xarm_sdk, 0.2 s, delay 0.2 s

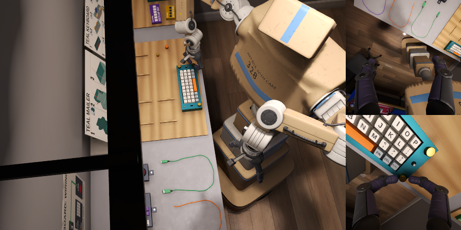R 113 -420 46, -1 0 -100, 20 -98 0, 20, tips 0 -18 130, 0 18 131. L 353 207 472, 0 0 -100, 0 -100 0, 126, tips 0 75 146, 0 -74 147. Base. Camera 721 395 1633, -21 -37 -91, -83 56 -3
right.set_servo_cartesian([113.1, -419.9, 45.8, 179.9, 0.7, 11.5])
right.set_gripper_position(133)
right.move_thumb(0.0, -18.4, 129.9)
right.move_index(0.0, 17.9, 131.1)
left.set_servo_cartesian([352.7, 207.0, 472.3, -180.0, 0.1, 0.0])
left.set_gripper_position(850)
left.move_thumb(0.0, 74.6, 146.0)
left.move_index(0.0, -74.0, 146.6)
base.move(0.0, 0.0, 0.0)

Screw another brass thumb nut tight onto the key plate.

right.set_servo_cartesian([113.0, -419.3, 45.5, 180.0, 0.8, 10.9])
right.set_gripper_position(66)
right.move_thumb(0.0, -17.7, 130.2)
right.move_index(0.0, 9.4, 130.5)
base.move(0.2, 0.1, 0.0)
